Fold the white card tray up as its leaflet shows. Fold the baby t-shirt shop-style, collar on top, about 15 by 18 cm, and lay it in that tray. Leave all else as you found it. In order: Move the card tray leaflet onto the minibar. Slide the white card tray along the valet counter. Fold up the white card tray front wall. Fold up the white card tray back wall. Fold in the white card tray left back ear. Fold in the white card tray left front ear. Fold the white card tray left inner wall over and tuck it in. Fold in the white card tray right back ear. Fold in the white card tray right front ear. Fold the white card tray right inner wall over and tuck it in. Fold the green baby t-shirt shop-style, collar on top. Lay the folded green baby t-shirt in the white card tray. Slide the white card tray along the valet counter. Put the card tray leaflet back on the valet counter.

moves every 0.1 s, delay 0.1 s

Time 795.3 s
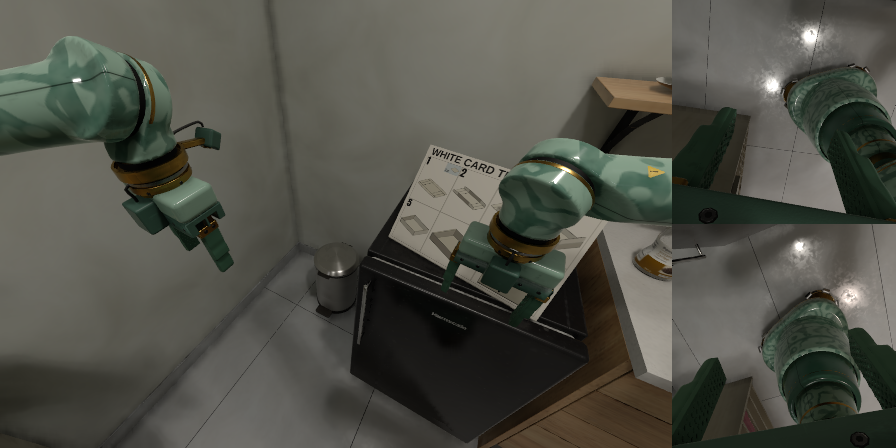C540 R555591305500600500581500442091e619527269 L453573312507600504584496446069e384525285 E506540

B530499470
B531499470
B530499471
B530499471
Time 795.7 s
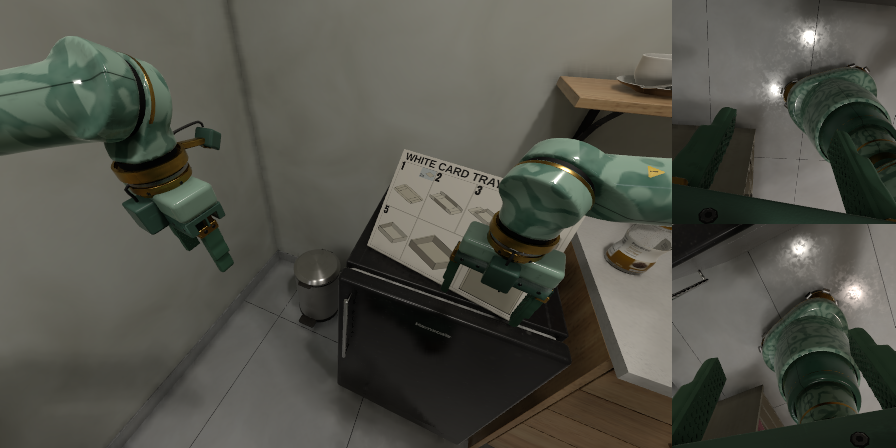C540 R555591305500600500581500442091e619527269 L453573312507600504584496446069e384525285 E506540

B529499471
B528499472
B527499473
B527499474
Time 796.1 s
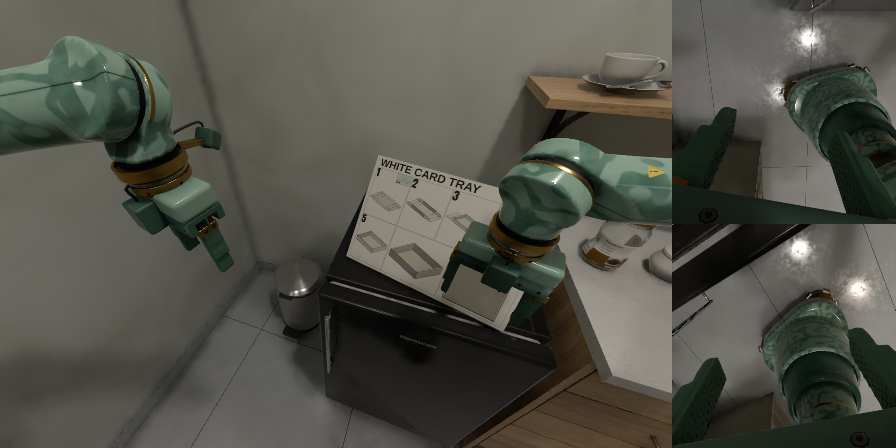C540 R555591305500600500581500442091e619527269 L453573312507600504584496446069e383525285 E506540

B526499475
B525499475
B524500476
B523500478
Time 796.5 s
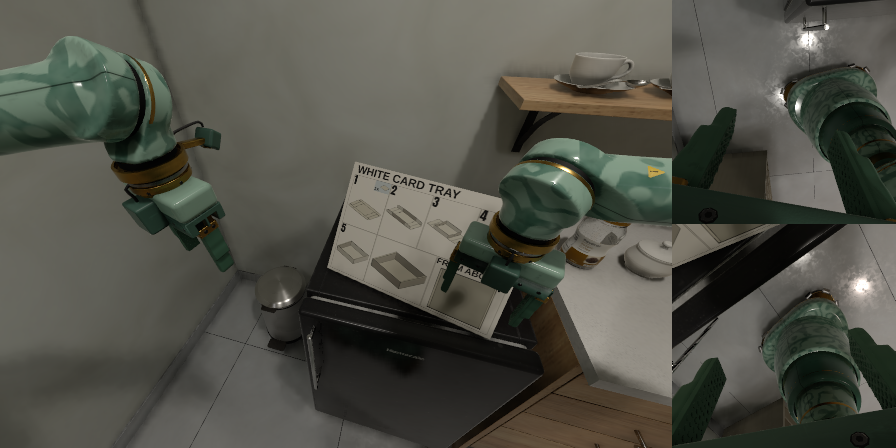C540 R555591305500600500581500442091e618527269 L453573312507600504584496446069e383525285 E506540

B521499480
B520499480
B518500482
B517500484
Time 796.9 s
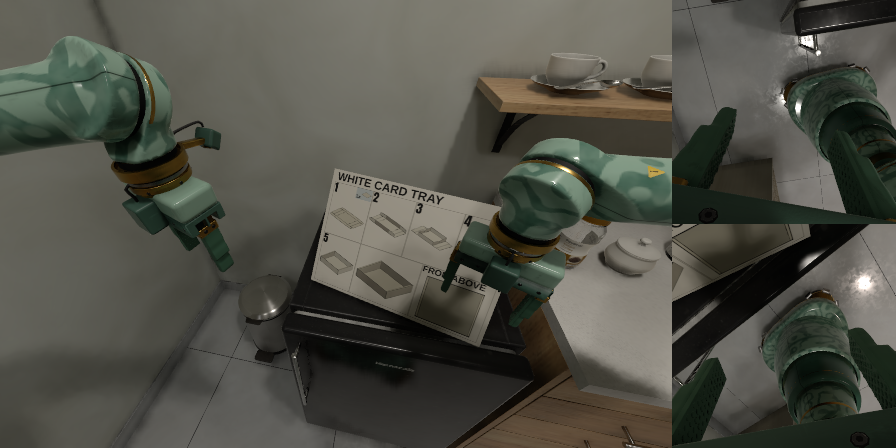C540 R555591305500600500581500442091e618527269 L453573312507600504584496446069e383525284 E506540

B515499485
B513499486
B512500488
B510500490
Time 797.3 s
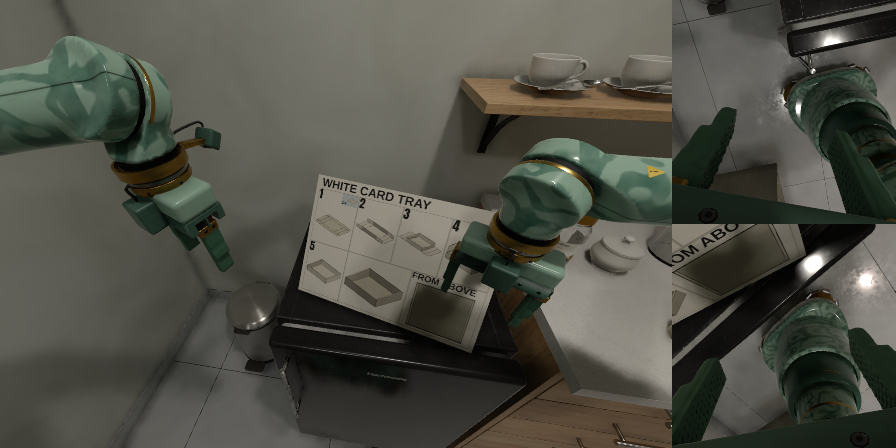C540 R555591305500600500581500441091e618527269 L453573312507600504584496446069e383525283 E506540

B508500492
B506500494
B505500496
B503500497
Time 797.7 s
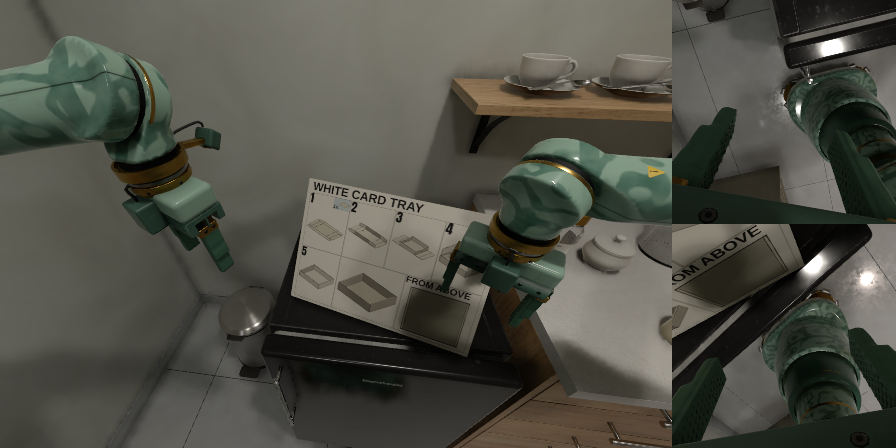C540 R555591305500600500581500441091e618527269 L453573312507600504584496446069e383525283 E506540

hold
hold
hold
hold
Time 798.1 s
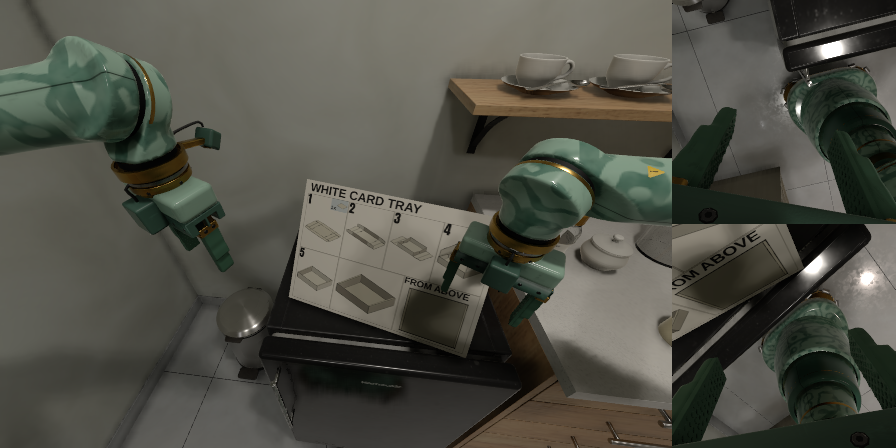C540 R555591305500600500581500442091e618527269 L453573312507600504584496446069e383525283 E506540

hold
R498498501499501500500
R496496503498503501500
R493492507497507502500
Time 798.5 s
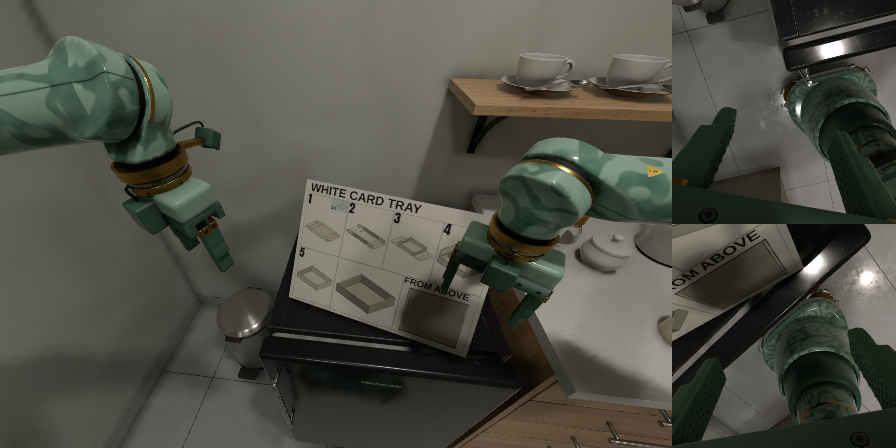C540 R554591305500600499580500441091e617527270 L453573312507600504584496446069e382525283 E506540

R490489510496510502500
R486486512494512503500
R484484514494513504500
R484484515493513503500
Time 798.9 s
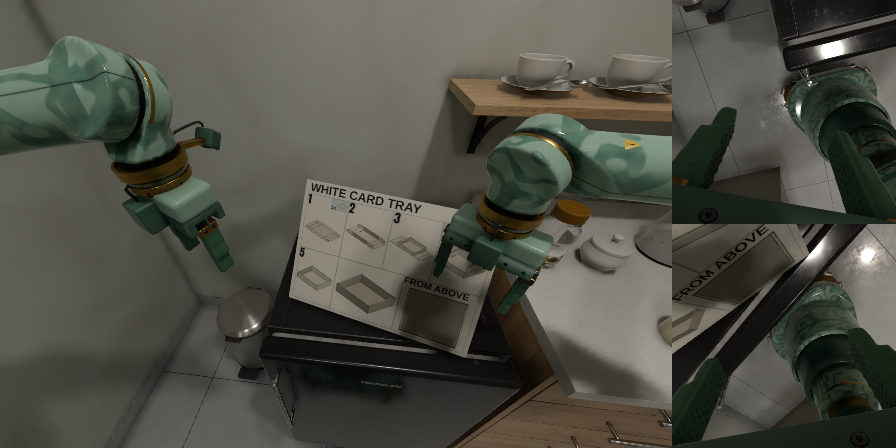C540 R549586310495600492570498429091e612525275 L453573312507600504584496446069e383525282 E506540

R484484515493514503500
R484484515494514504500
R484483516494514504500
R484483516494514504500
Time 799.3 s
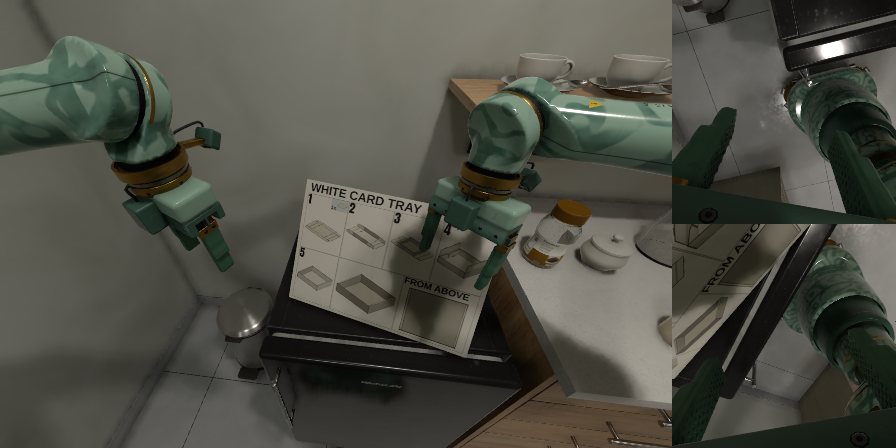C540 R542579317488598484555493417091e605524280 L453573312507600504584496446069e383525282 E506540

R483483516493514503500
R483484515493513503500
R483484516494514504500
R484484516494514504500
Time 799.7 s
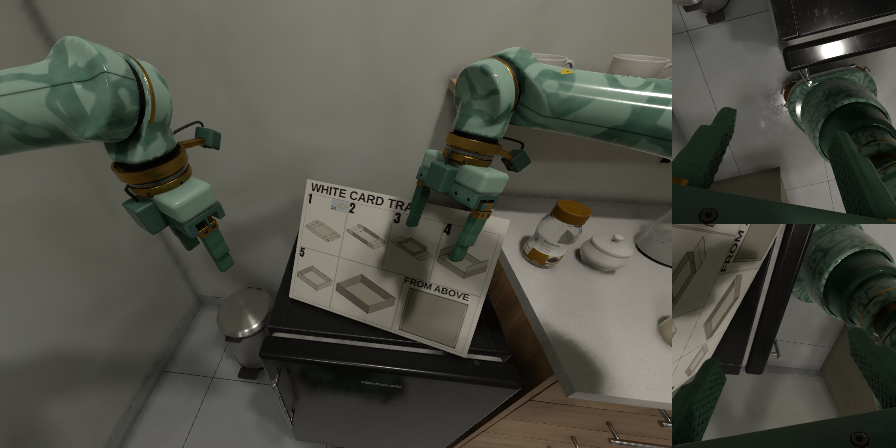C540 R535572324479595477537486408091e597523285 L453573312507600504584496446069e383525282 E506540

R486485516494514504500
R489488516494514503500
R493493517493514503500
R496496517493514504500
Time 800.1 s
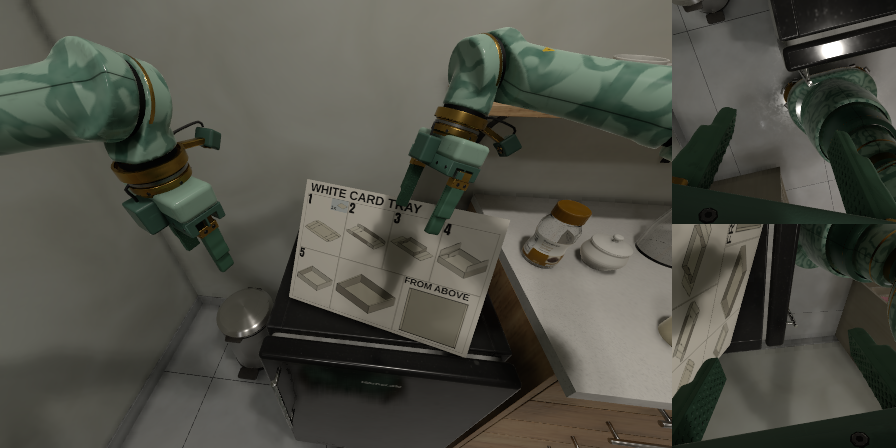C540 R530566331469591473518478404091e591523289 L453573312507600504584496446069e383525283 E506540

R498499517494514504500
R500499518494514504500
R500499518494514503500
R499499518493513503500
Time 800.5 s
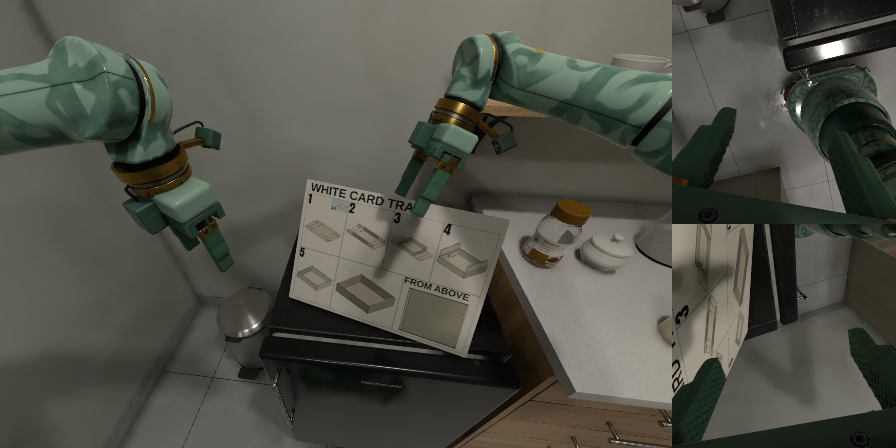C540 R529566339458586472499468405091e586526291 L453573312507600504584496446069e382525282 E506540

R499499518493514504500
R499499518494514504500
R500500518494514503500
R499501517494513503500
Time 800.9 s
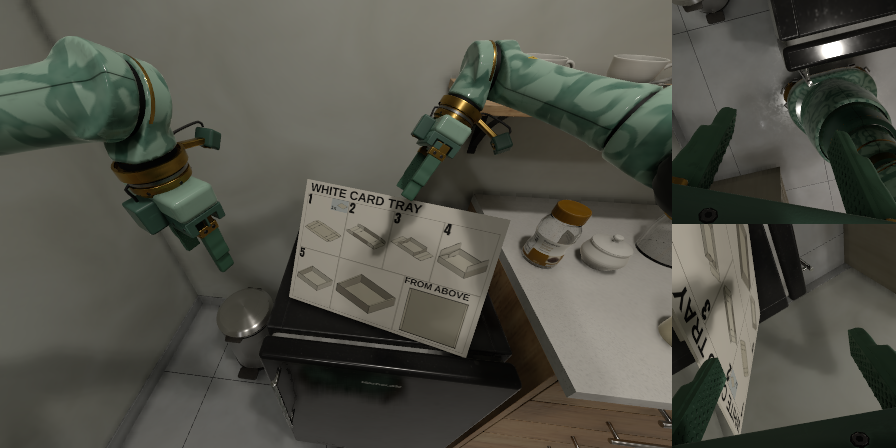C540 R528565347448581473482458411091e580529294 L453573312507600504584496446069e383525282 E506540

R498505516495512503494
R498513514496509502500
R497521510498505501494
R497526507
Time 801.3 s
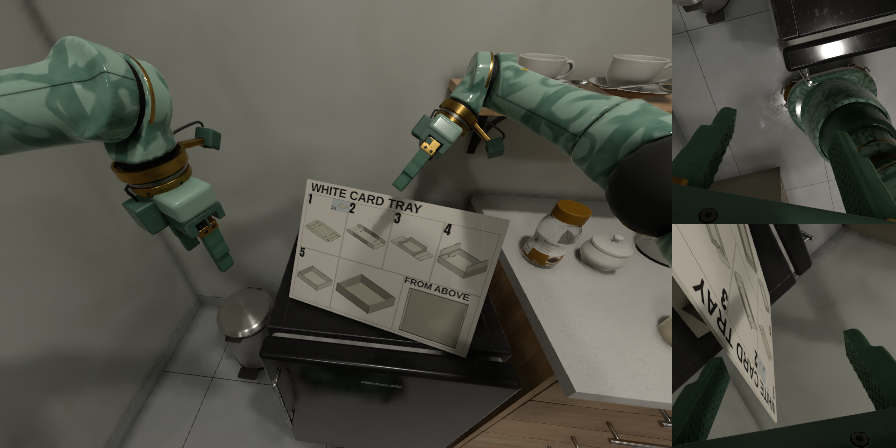C540 R528569353441577475470451418081e573533296 L453573312507600504584496446069e383525282 E506540

R497525504500501500500
R498519502
R499511501
R499505500
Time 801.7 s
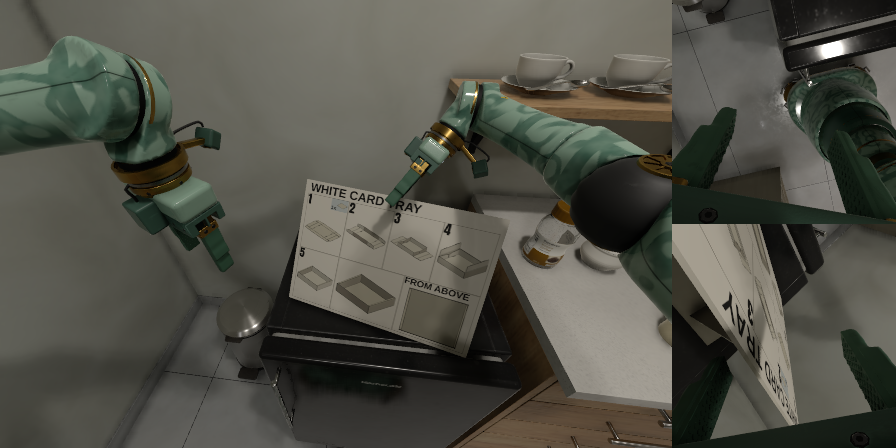C540 R526579355441577475469450419081e570538297 L453573312507600504584496446069e383525282 E506540

hold
hold
hold
R501501500500500500493
R501502500500500500480
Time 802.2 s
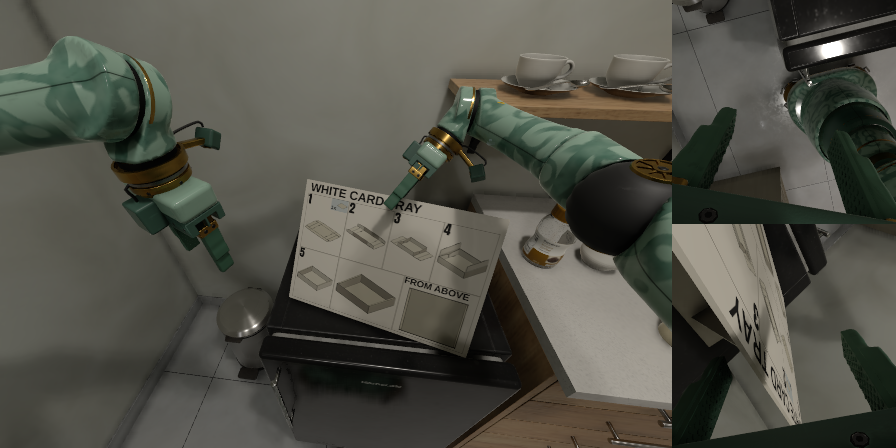C540 R526580355441577476469451419081e570538297 L453573312507600504584496446069e383525282 E506540

R500504500
R500506500500500500487
R500508501
R500508501500500500487
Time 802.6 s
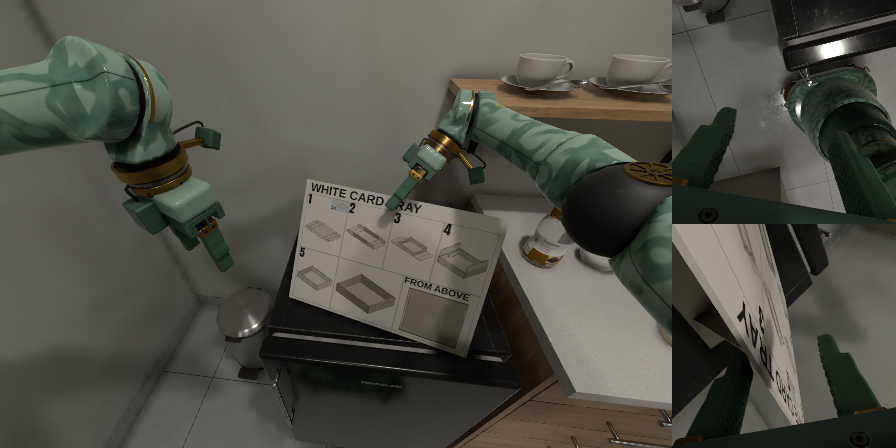C540 R526582355441577476469450419048e569540297 L453573312507600504584496446069e383525282 E506540

R500507500
R501506500500500500495
R501505500
R500504500
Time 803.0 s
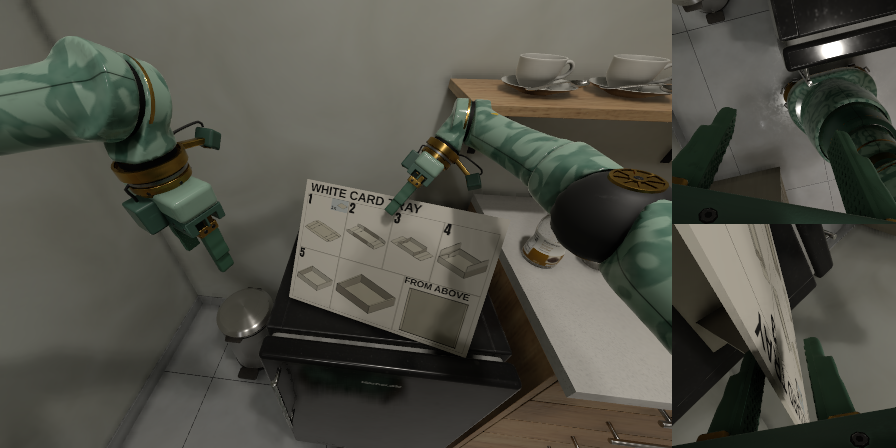C540 R527585356441577475469450419030e567542297 L453573312507600504584496446069e383525282 E506540

hold
hold
R500499500500500500485
hold
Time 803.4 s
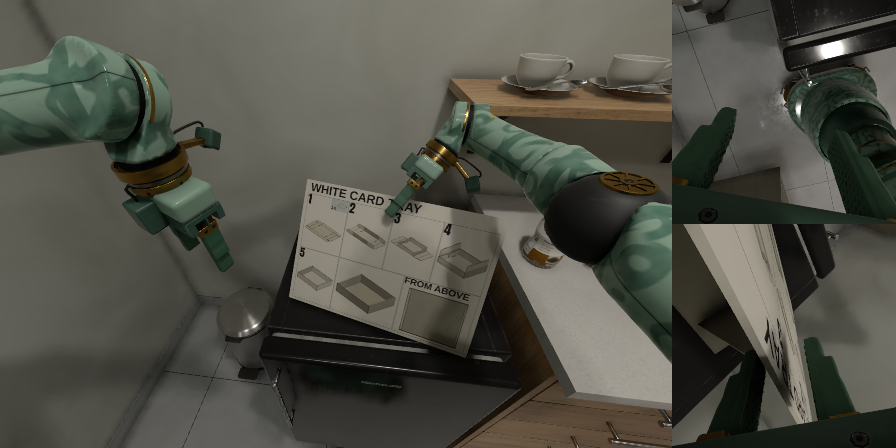C540 R527586356441577475469450419017e566542297 L453573312507600504584496446069e383525282 E506540

hold
hold
R500499499501500500485
hold
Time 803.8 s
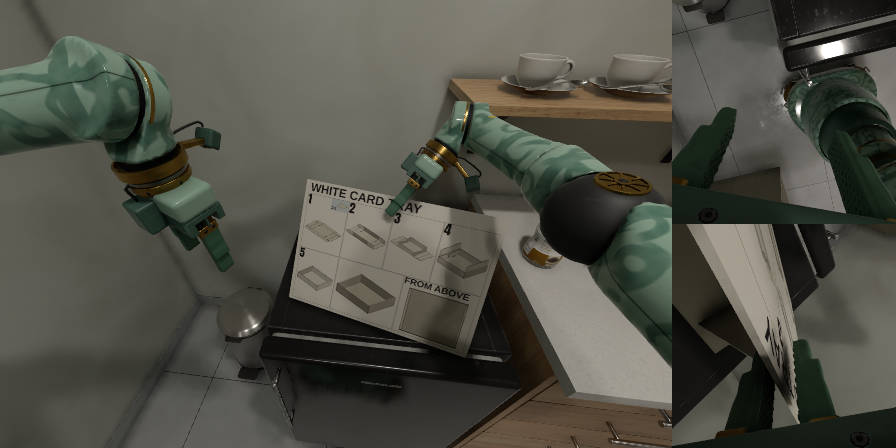C540 R526586356441577475469450419003e567542297 L453573312507600504584496446069e383525282 E506540

R501500499500500500500
hold
R500500500
hold
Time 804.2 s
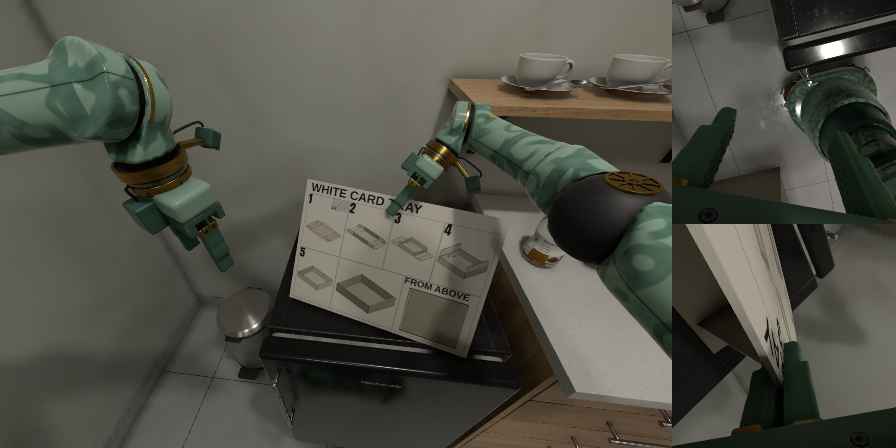C540 R527586356440576475470450419003e567542297 L453573312507600504584496446069e383525282 E506540

hold
hold
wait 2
R499497499
R499494499
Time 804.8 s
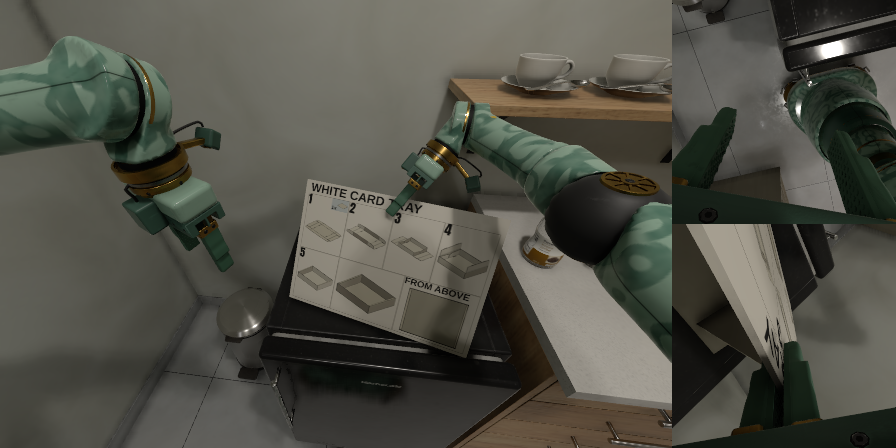C540 R527586356440576475470450419003e567542297 L453573312507600504584496446069e383525282 E506540

R499489497
R499484494
R499479491
R499478489
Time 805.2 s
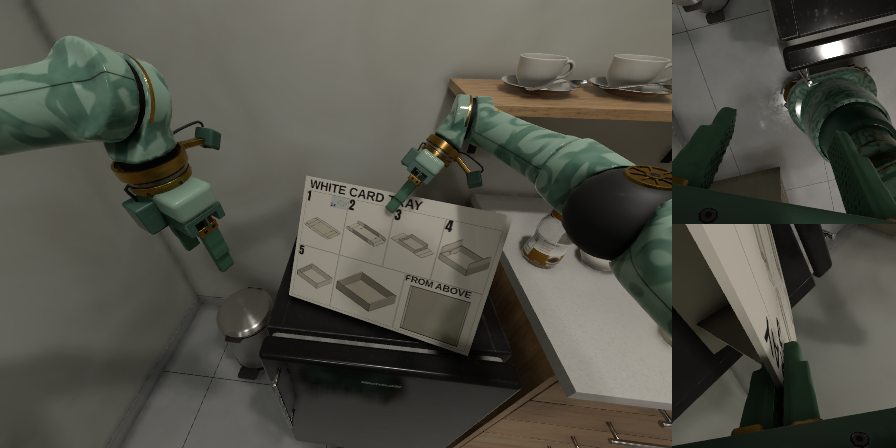C540 R526581354441577476469451418003e574538296 L453573312508600504584496446069e383525282 E506540

R500481487499499501500
R500484485
R502487482500498501500
R504489480500497501500
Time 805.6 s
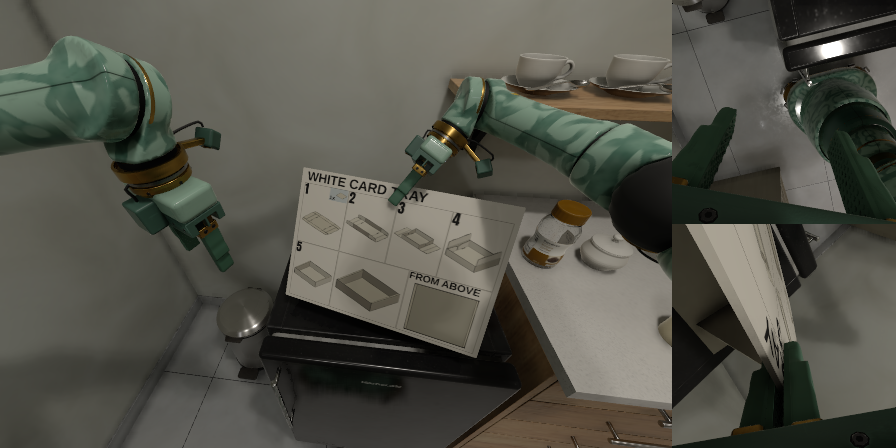C540 R526574349441577475470451418003e584535293 L453573312508600504584496446069e383525282 E506540

R505491478499497500500
R505493477499497500500
R505494477499497501500
R506494477499497501500
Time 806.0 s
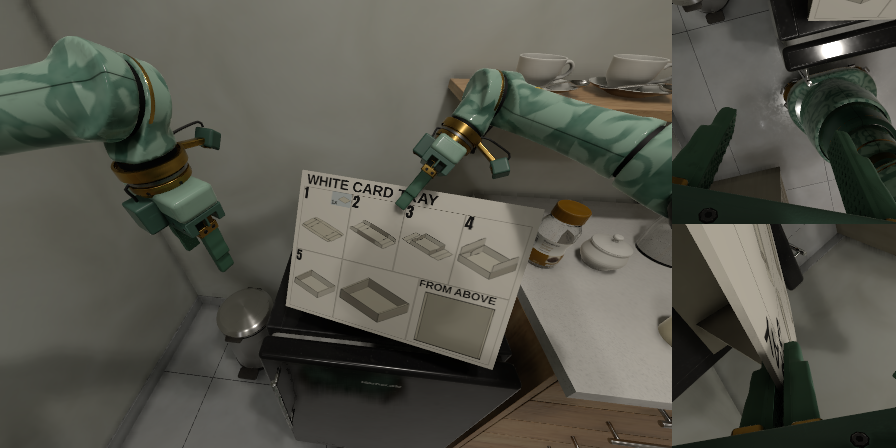C540 R528571340442577473474451417003e594534289 L453573312508600504584496446069e383525282 E506540

R506494477500497500500
R506493477500497500500
R505494479499497500500
R504495482499497500500
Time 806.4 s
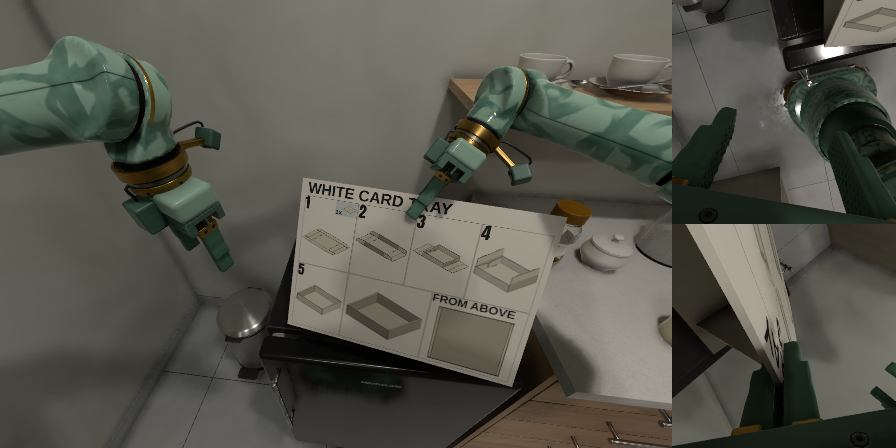C540 R531569331443577471477451416003e601534285 L453573312508600504584496446069e383525282 E506540

R503496488
R502496492
R501497496499499501500
hold
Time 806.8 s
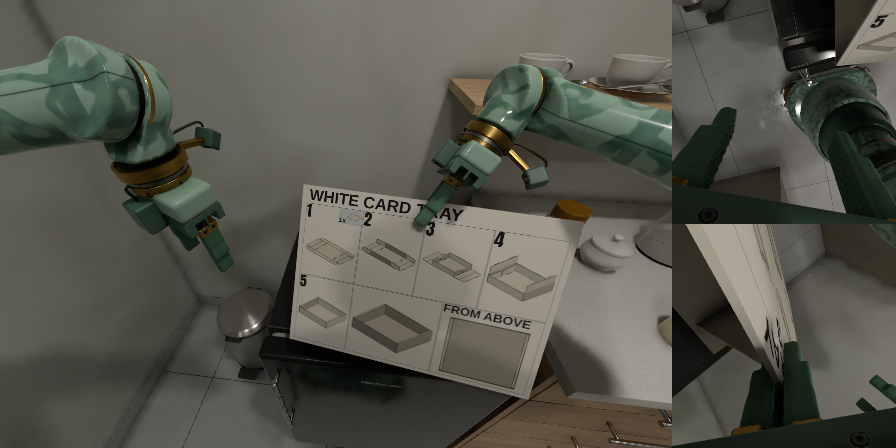C540 R532568326444577469479451415003e604534283 L453573312508600504584496446069e383525282 E506540

hold
hold
B495500505
R500499499 B487500513
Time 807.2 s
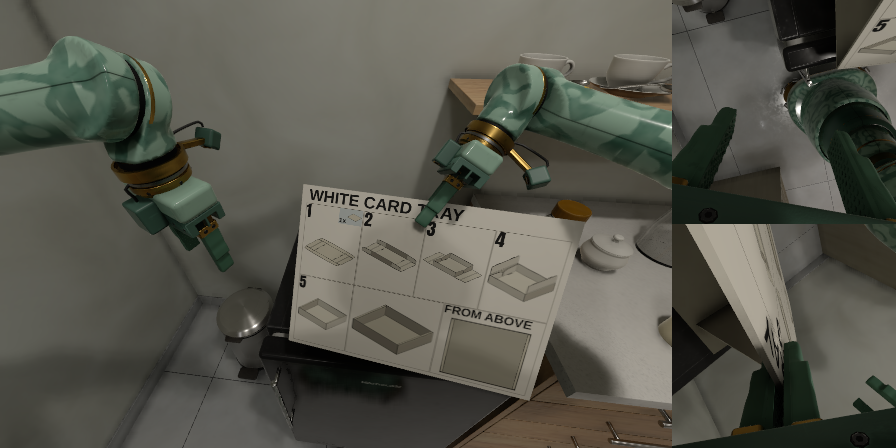C540 R532568326444577468480450416003e603534283 L453573312507600504584496446069e382525281 E506540

B477500522
B468501531
B459501539
B452500547
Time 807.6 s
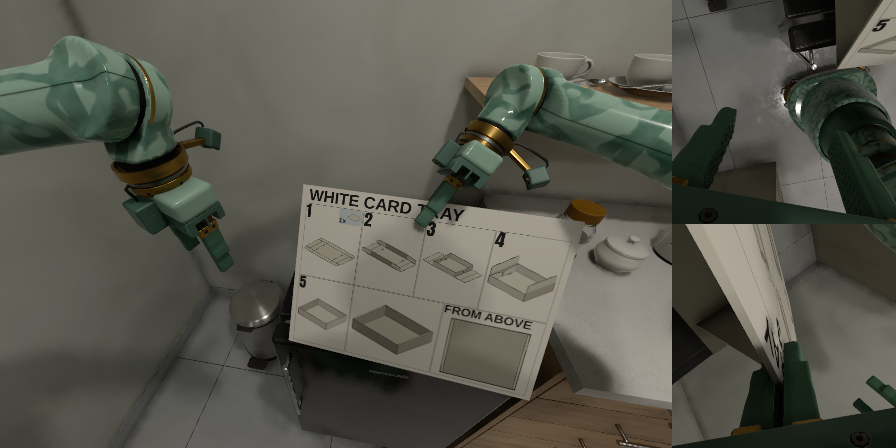C540 R532568326444577468480450416003e602534282 L453573312507600504584496446069e381525278 E506540

B445499554
B439498559
B435498563
B432498566
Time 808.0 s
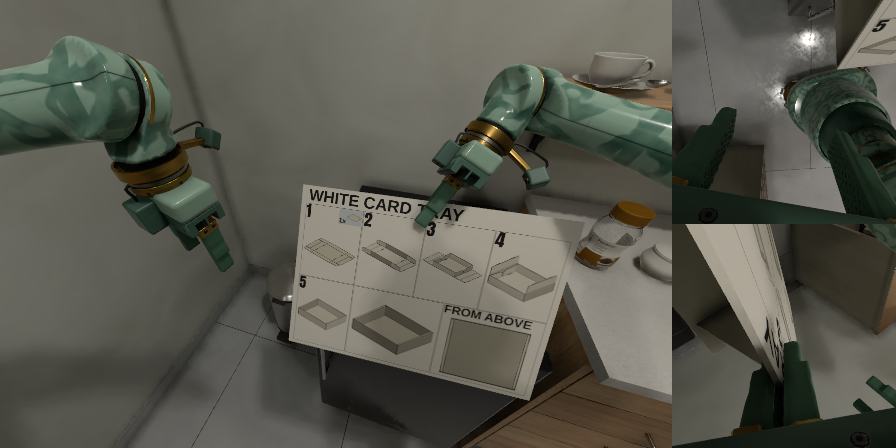C540 R532568326444577468480450416003e601534282 L453573312508600504584496446069e380525275 E506540

B431499568
B430499569
B431498567
B433498565
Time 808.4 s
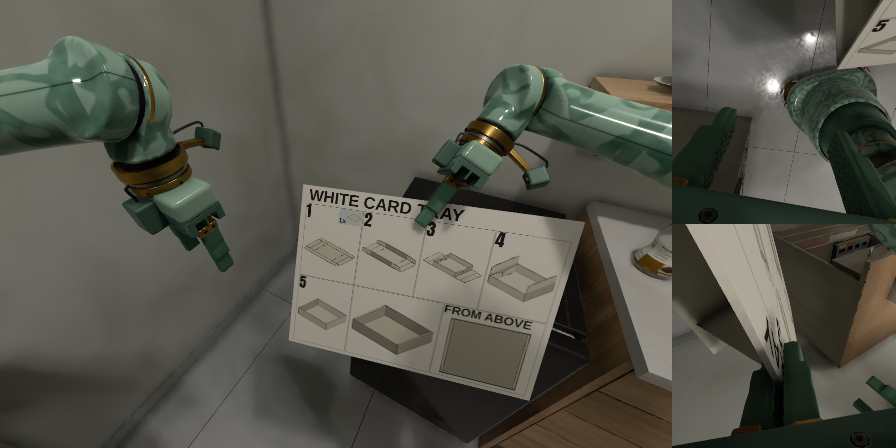C540 R532568326444577468480450416003e602534282 L453573312508600504584496446069e381525276 E506540

B436499562
B442499556
B448499551
B455500544
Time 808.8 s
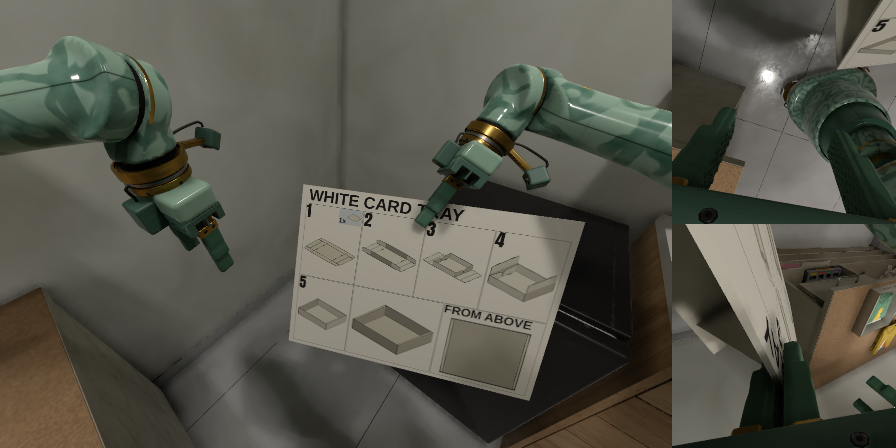C540 R532567326444577468480451415003e602534283 L453573312508600504584496446069e381525278 E506540

B463500536
B472500527
B481500518
B491501509
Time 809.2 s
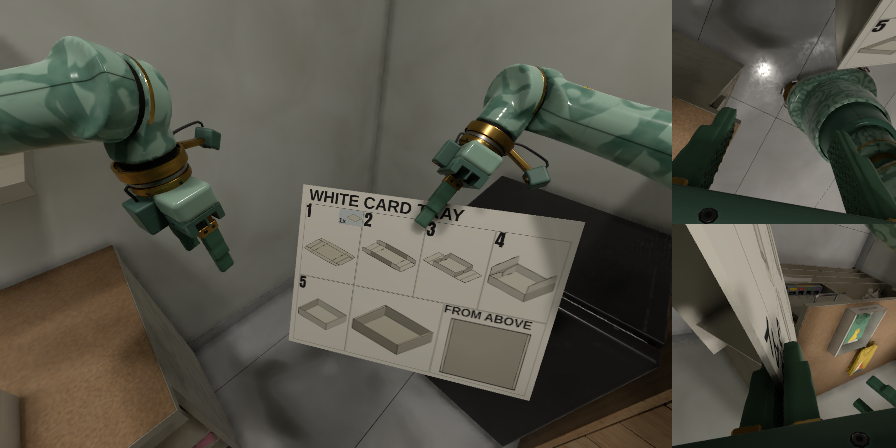C540 R532567326444577469480451415003e603534284 L453573312508600504584496446069e382525282 E506540

B497502504
B499505504
B497509508
B494513514
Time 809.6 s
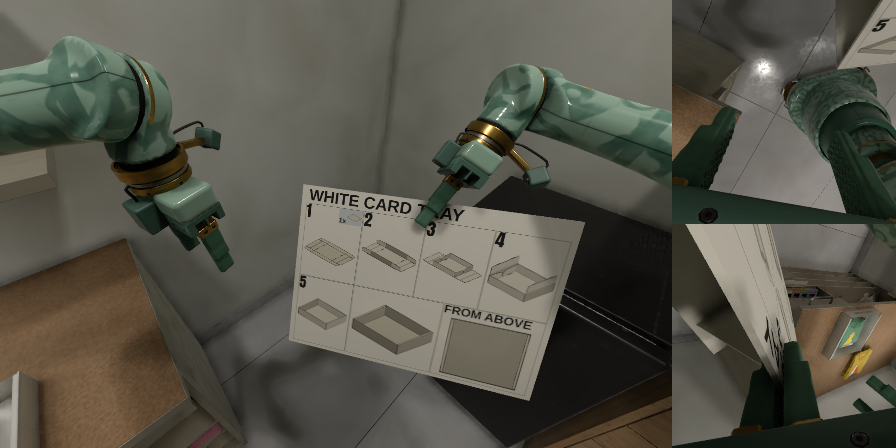C540 R532568326444576468480450416003e602534283 L453573312507600504584496446069e381525281 E506540

B491517519
B490522522
B488526526
B486529530
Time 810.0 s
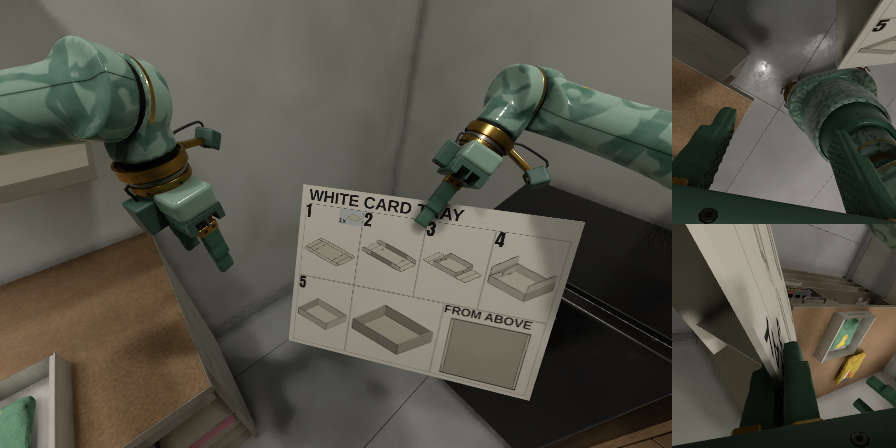C540 R532568326444577468480450415003e601534284 L453573312507600504584496446069e380525281 E506540

B485532533
B484535536
B482538540
B480540542
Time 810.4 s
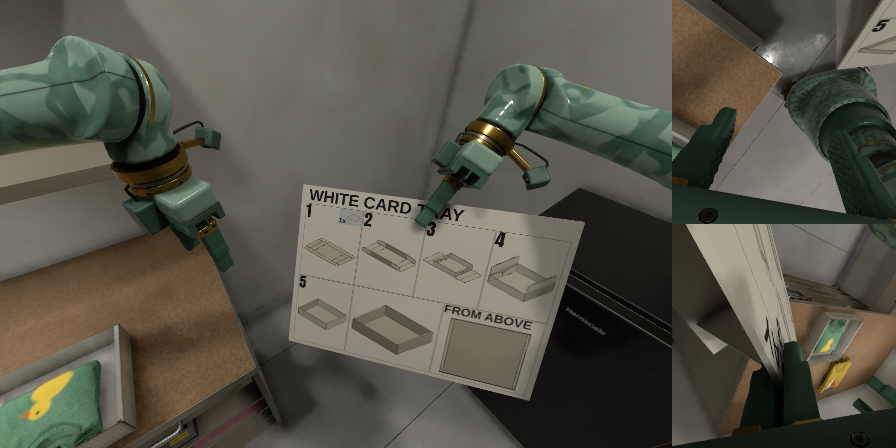C540 R532568326444577468480450416003e600534284 L453573312507600504584496446069e379525280 E506540

B479542544
B478544546
B478546548
B477546548
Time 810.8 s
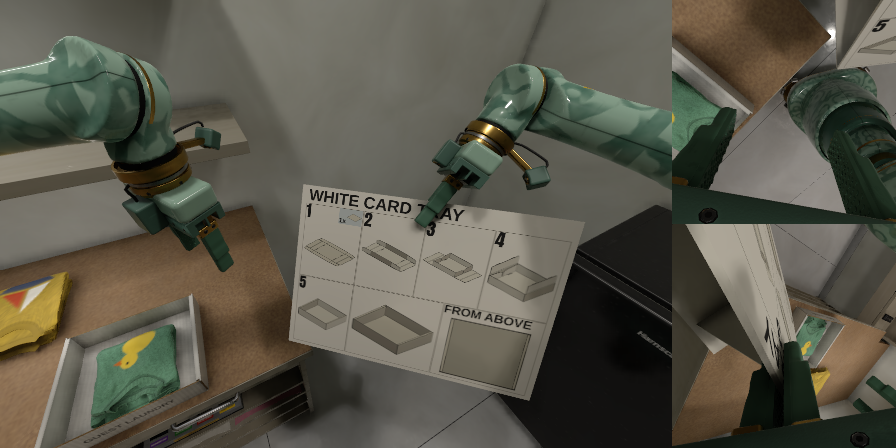C540 R532568326444577468480450416003e599534284 L453573312507600504584496446069e378525279 E506540

B477546548
B477547549
B477548550
B477546548
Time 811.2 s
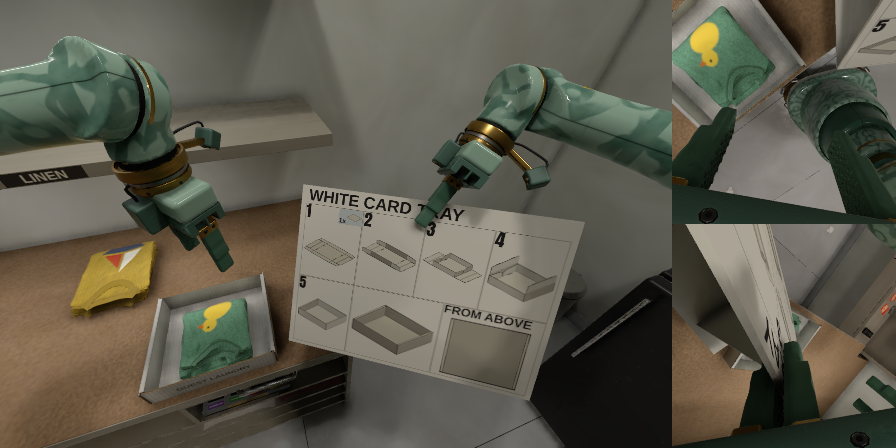C540 R532568326444577468480450416003e599534284 L453573312507600504584496446069e378525279 E506540

B477545547
B478544546
B480542544
B481540541
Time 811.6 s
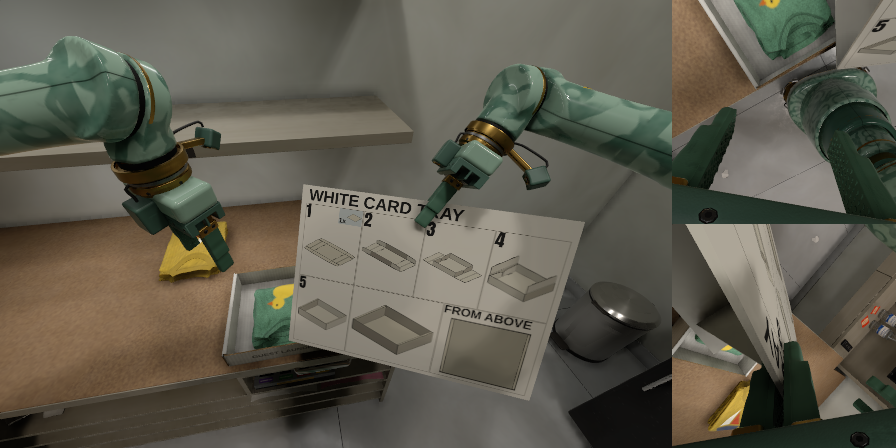C540 R532568326444577468480450416003e600534284 L453573312508600504584496446069e379525280 E506540

B482537539
B483535536
B485532533
B486529530
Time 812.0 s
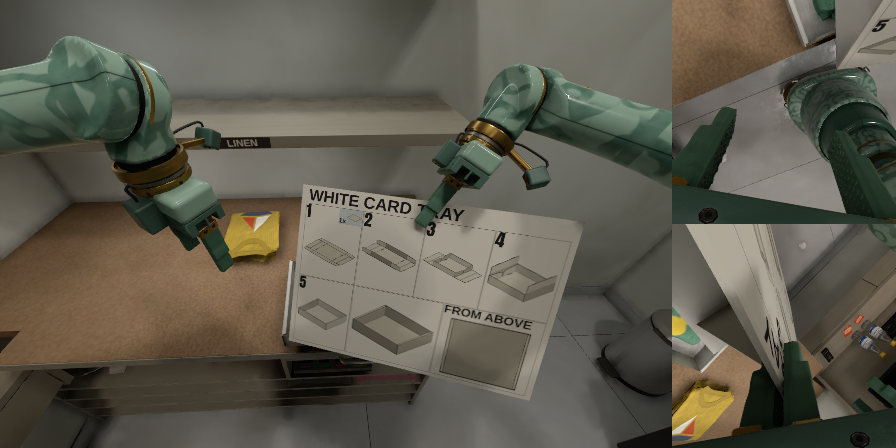C540 R532568326444577468480450416003e601534284 L453573312508600504584496446069e380525281 E506540

B488525526
B490521522
B493516517
B494513513
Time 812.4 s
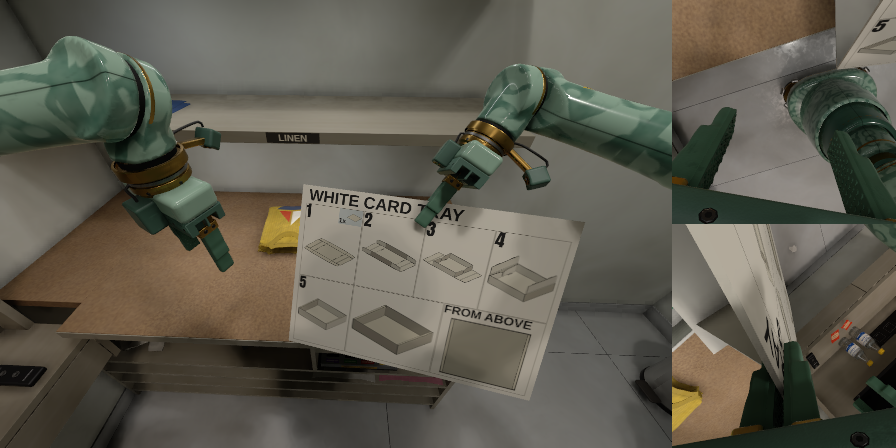C540 R532568326444577468480450416003e603534284 L453573312508600504584496446069e382525282 E506540

B496509509
hold
B501503501
B505508500
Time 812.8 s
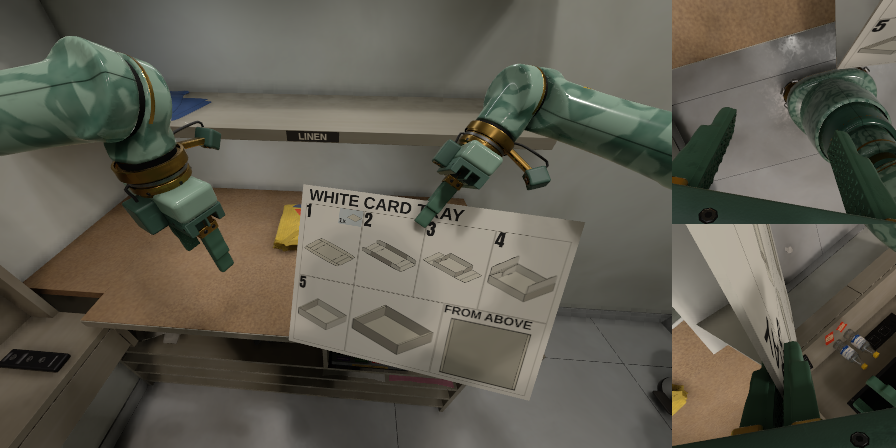C540 R532568326444577468480450415003e604534284 L453573312508600504584496446069e383525283 E506540

B510516500
B514524500
B517530500
B520535500
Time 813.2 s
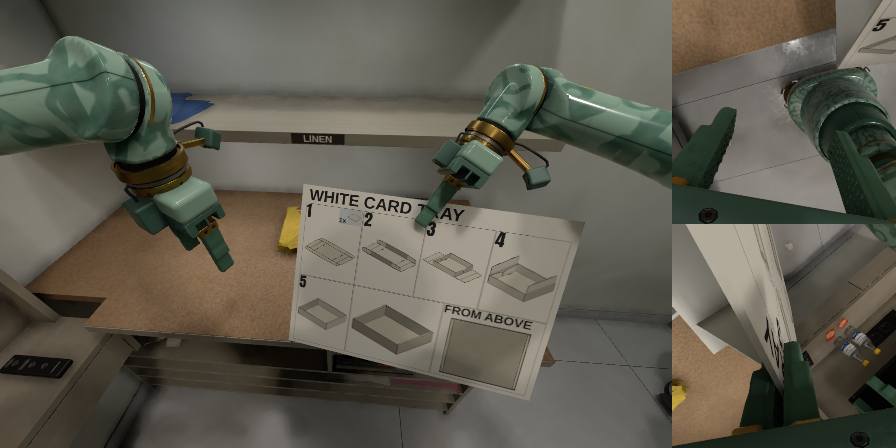C540 R532568326444577468480450416003e602534285 L453573312507600504584496446069e381525284 E506540

B523539500
B524542500
B525543500
B525543500
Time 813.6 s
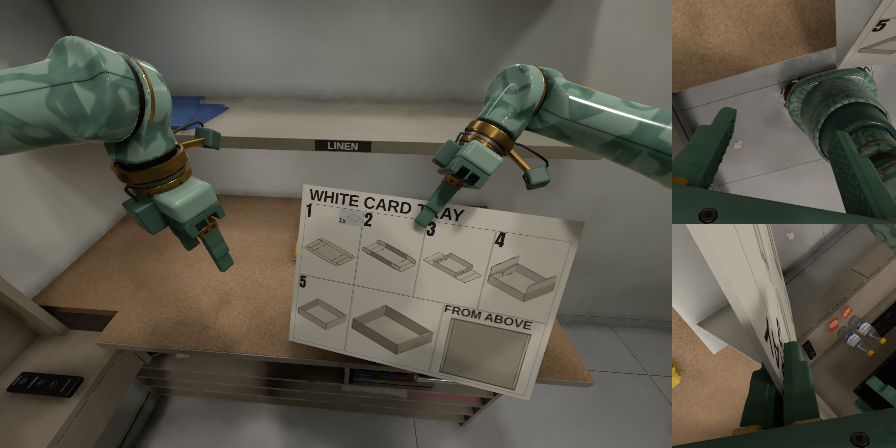C540 R532568326444577468480450416003e601534285 L453573312507600504584496446069e380525284 E506540

B524542500
B522539500
B520534500
B517529500
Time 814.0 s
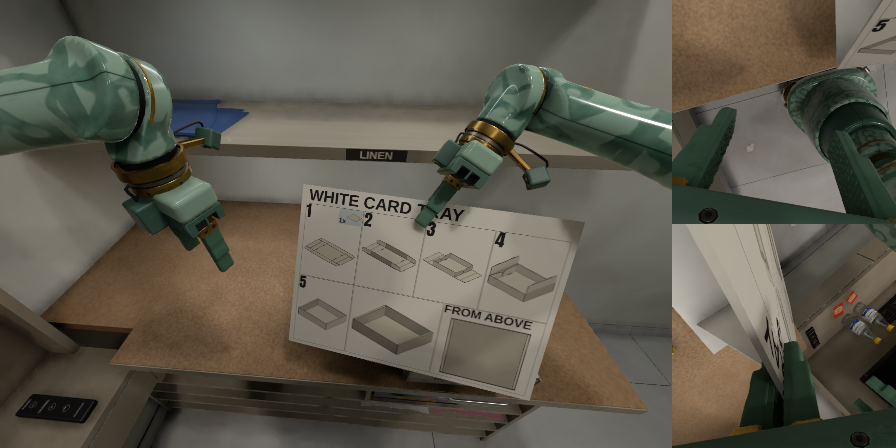C540 R532568326444577468480450416003e602534284 L453573312508600504584496446069e381525283 E506540

B513523500
B509515500
B504507500
hold
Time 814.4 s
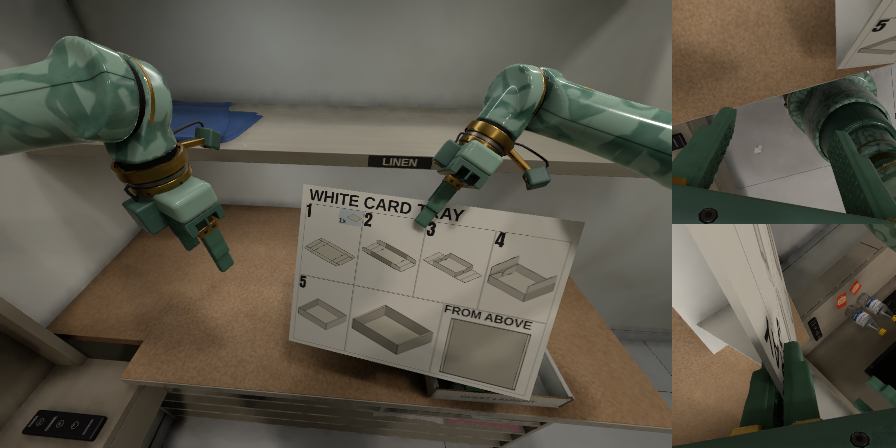C540 R532568326444577468480450416003e604534283 L453573312508600504584495446069e383525282 E506540

hold
hold
hold
R496499500
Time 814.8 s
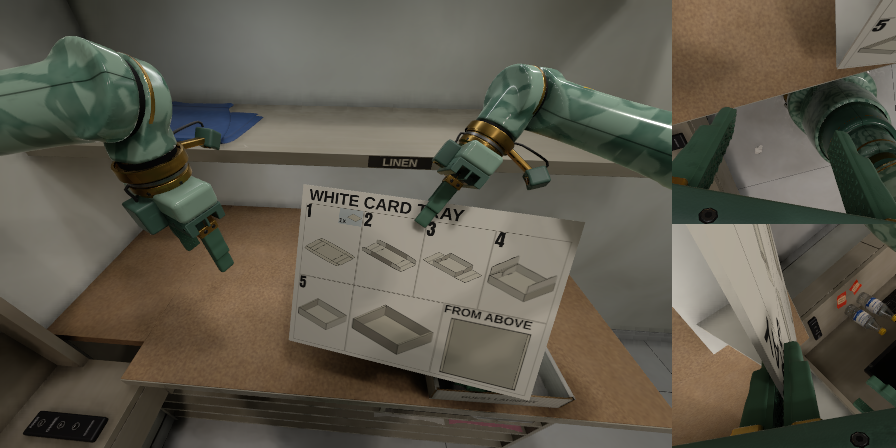C540 R532568326444577468480450416003e603534283 L453573312507600504584496446069e382525283 E506540

R494500500
R488500500500498500500
R482501501500497500500
R476502502499497500500
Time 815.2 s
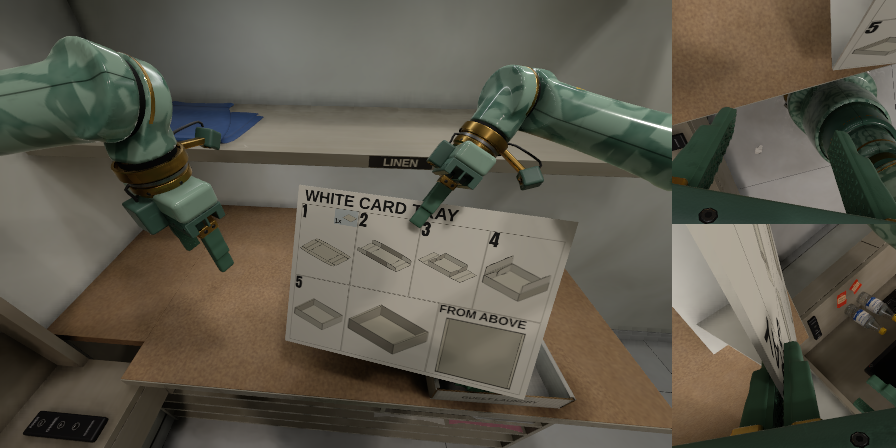C540 R528568326445577468481451415003e600534286 L453573312507600504584496446069e382525283 E506540

R474503502499497500500
R474502501500497500500
R473502501500497500500
R473502502500497500500
